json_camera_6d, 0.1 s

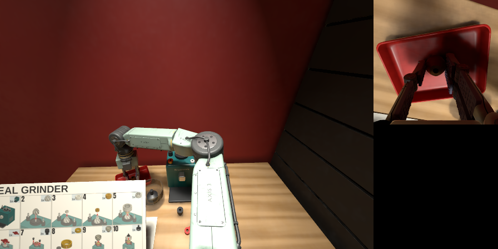R -268 264 670, 0 88 48, 96 -13 25, 34. Base. Camera 577, 0 -88 -47
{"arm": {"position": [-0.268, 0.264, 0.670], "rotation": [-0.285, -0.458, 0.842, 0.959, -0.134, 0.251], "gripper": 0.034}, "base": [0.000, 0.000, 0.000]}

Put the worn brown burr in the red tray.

{"arm": {"position": [-0.268, 0.264, 0.670], "rotation": [-0.284, -0.455, 0.844, 0.959, -0.133, 0.252], "gripper": 0.026}, "base": [0.000, 0.000, 0.000]}
